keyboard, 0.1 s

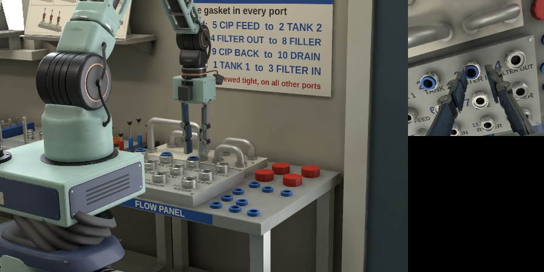R -32 440 1704, 0 100 0, 83 0 -56, 36. Base. Camera 527, -1 24 97, 100 2 0

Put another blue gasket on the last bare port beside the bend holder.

> d18 r3 s13 z3
